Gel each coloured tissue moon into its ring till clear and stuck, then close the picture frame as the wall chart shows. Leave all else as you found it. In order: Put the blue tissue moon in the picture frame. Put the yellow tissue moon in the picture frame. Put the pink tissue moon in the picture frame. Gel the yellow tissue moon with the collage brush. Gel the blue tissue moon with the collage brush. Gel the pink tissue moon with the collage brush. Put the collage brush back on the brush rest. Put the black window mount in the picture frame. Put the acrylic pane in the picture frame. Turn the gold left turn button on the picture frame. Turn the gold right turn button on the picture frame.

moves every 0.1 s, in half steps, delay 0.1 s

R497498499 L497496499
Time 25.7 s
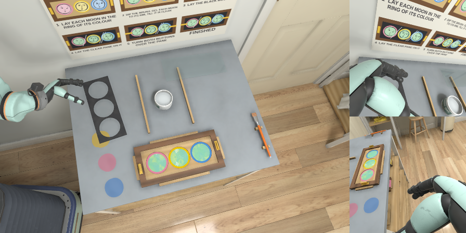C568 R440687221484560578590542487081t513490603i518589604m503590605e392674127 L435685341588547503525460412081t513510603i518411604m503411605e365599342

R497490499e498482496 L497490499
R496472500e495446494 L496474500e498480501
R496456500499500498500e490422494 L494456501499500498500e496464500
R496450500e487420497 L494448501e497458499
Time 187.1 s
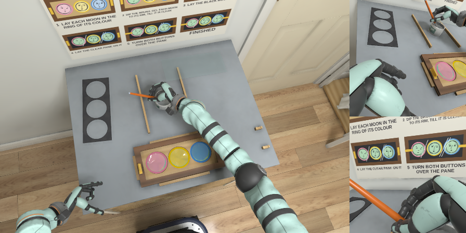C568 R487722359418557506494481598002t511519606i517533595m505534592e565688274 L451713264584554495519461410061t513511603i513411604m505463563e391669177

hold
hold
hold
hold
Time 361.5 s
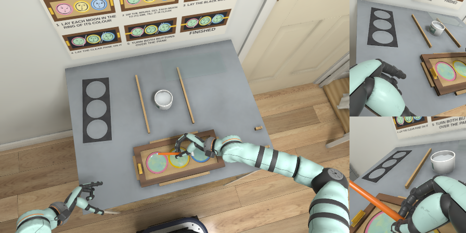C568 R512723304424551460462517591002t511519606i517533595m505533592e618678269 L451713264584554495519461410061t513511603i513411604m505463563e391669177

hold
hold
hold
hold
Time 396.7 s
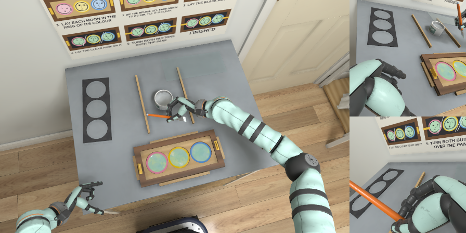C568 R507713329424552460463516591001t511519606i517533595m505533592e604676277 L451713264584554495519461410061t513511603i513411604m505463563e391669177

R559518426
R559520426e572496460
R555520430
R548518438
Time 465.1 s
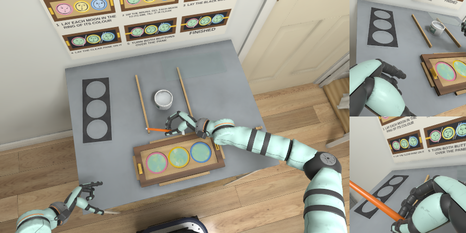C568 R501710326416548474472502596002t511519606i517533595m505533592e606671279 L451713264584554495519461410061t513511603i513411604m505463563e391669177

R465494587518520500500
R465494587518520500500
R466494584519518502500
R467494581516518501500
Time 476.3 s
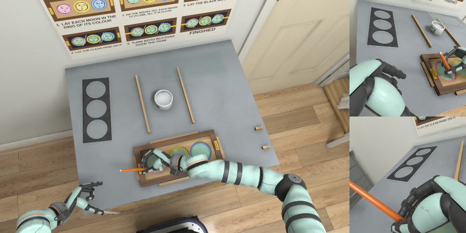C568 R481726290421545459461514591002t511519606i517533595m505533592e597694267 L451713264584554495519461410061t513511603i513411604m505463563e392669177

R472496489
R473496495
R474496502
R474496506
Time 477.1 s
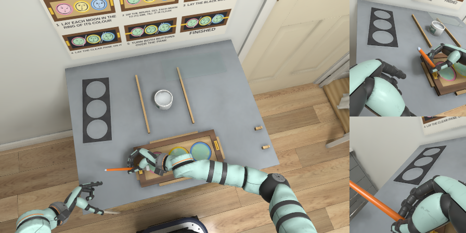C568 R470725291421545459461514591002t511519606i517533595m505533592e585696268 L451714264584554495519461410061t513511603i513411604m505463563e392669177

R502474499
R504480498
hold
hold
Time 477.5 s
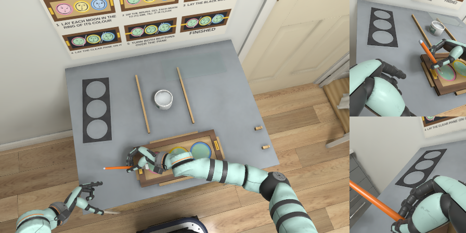C568 R470722291421545459461514591002t511519606i517533595m505533592e585695269 L451713264584554495519461410061t513511603i513411604m505463563e392669177

hold
hold
hold
hold
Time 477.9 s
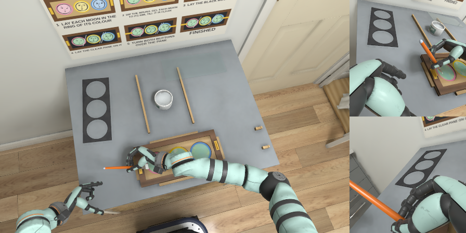C568 R470722291421545459461514591002t511519606i517533595m505533592e585695269 L451713264584554495519461410061t513511603i513411604m505463563e392669177

hold
hold
hold
hold
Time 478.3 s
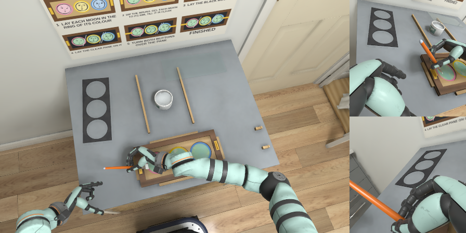C568 R470722291421545459461514591002t511519606i517533595m505533592e585695269 L451713264584554495519461410061t513511603i513411604m505463563e392669177

hold
hold
hold
hold
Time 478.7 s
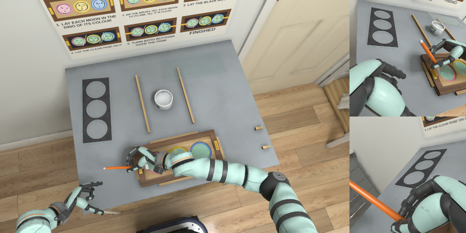C568 R470722291421545459461514591002t511519606i517533595m505533592e585695269 L451713264584554495519461410061t513511603i513411604m505463563e392669177

hold
hold
hold
hold
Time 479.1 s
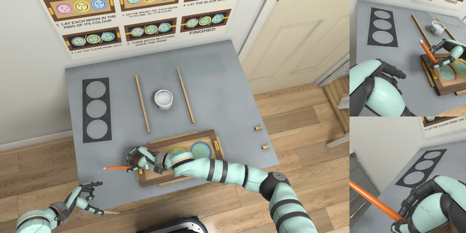C568 R470722291421545459461514591002t511519606i517533595m505533592e585695269 L451713264584554495519461410061t513511603i513411604m505463563e392669177

hold
hold
hold
hold
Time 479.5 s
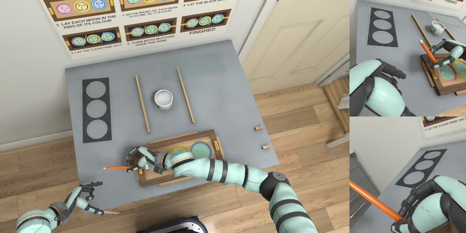C568 R470722291421545459461514591002t511519606i517533595m505533592e585695269 L451713264584554495519461410061t513511603i513411604m505463563e392669177

hold
hold
hold
hold
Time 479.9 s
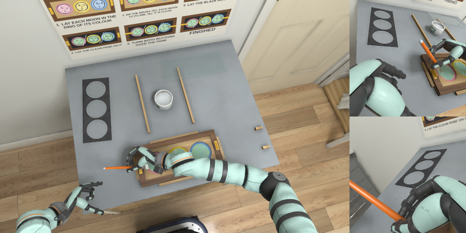C568 R470722291421545459461514591002t511519606i517533595m505533592e585695269 L451713264584554495519461410061t513511603i513411604m505463563e392669177

hold
hold
hold
hold
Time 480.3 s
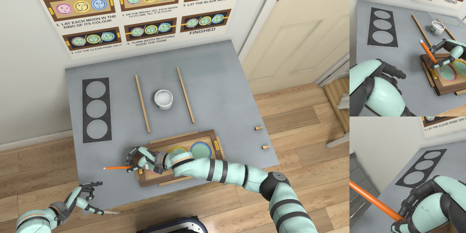C568 R470722291421545459461514591002t511519606i517533595m505533592e585695269 L451713264584554495519461410061t513511603i513411604m505463563e392669177

hold
hold
hold
hold
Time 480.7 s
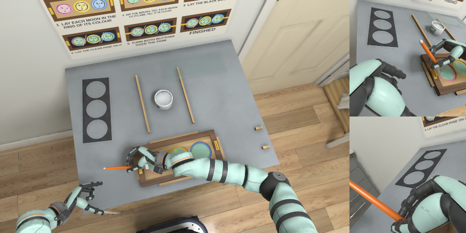C568 R470722291421545459461514591002t511519606i517533595m505533592e585695269 L451713264584554495519461410061t513511603i513411604m505463563e392669177

hold
hold
hold
hold
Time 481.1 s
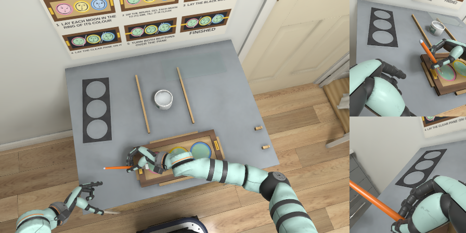C568 R470722291421545459461514591002t511519606i517533595m505533592e585695269 L451713264584554495519461410061t513511603i513411604m505463563e392669177

hold
R526492507e521484512
R553488516e546472517
R574486523e564462517
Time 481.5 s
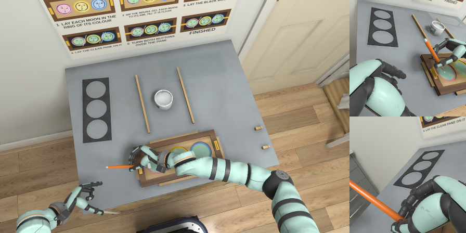C568 R473721293421545459461514591002t511519606i517533595m505533592e587694269 L451714264584554495519461410061t513511603i513411604m505463563e392669177

R587486526e573452517
R590484529e574440519
R592486528e570428519
R592494523e562414521
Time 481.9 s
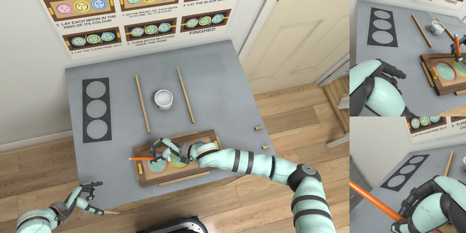C568 R495719300421545459461514591002t511519606i517533595m505533592e607681273 L451713264584554495519461410061t513511603i513411604m505463563e392669177

R591500522
R591504522
R591506522
R576508518
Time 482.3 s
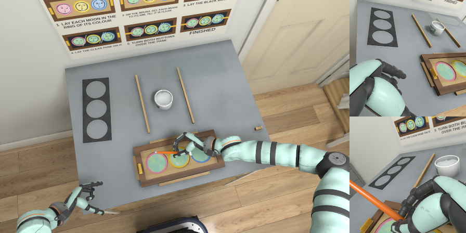C568 R512720304420545459461514591002t511519606i517533595m505533592e615664277 L451713264584554495519461410061t513511603i513411604m505463563e392669177

R555510511
R537516506
R527520505
R524514504
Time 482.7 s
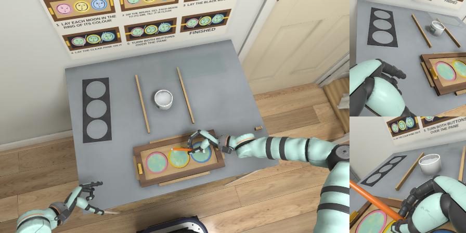C568 R524724307420545459461514591002t511519606i517533595m505533592e615653279 L451713264584554495519461410061t513511603i513411604m505463563e392669177

R522508505
R511504508
R495502512
R485502514
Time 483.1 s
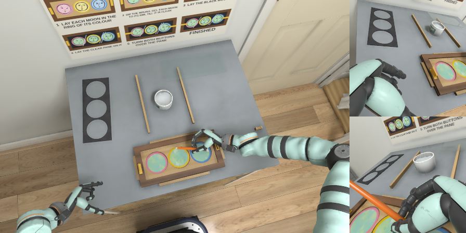C568 R526726309421545459461514591002t511519606i517533595m505533592e614652280 L451713264584554495519461410061t513511603i513411604m505463563e392669177

R478498515
R473496513
R473496509
R472498503
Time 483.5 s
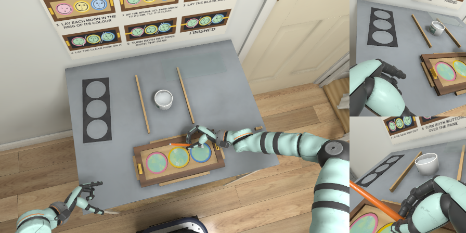C568 R521726313421545459461514591002t511519606i517533595m505533592e609653282 L451713264584554495519461410061t513511603i513411604m505463563e392669177

R471498496
R471496492
R474496488
R478498482
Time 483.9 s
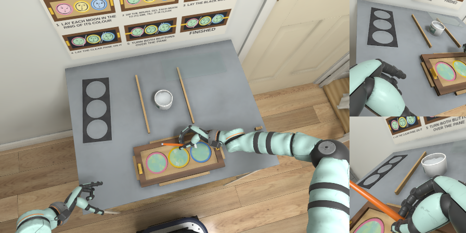C568 R515726312421545459461514591002t511519606i517533595m505533592e607655283 L451713264584554495519461410061t513511603i513411604m505463563e392669177

R479496477
R485496474
R488498472
R492496475
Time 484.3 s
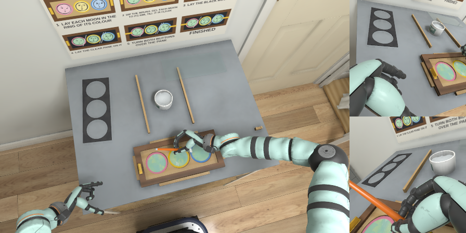C568 R510726307421545459461514591002t511519606i517533595m505533592e608660281 L451713264584554495519461410061t513511603i513411604m505463563e392669177

R497492481
R499482489
R505474497
R526482503499500503500
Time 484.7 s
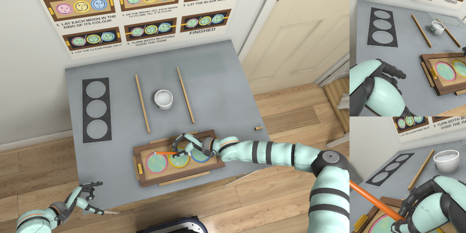C568 R509724304421545459461514591002t511519606i517533595m505533592e612665278 L451713264584554495519461410061t513511603i513411604m505463563e392669177

R548494507
R562500512
R563504511
R550508506
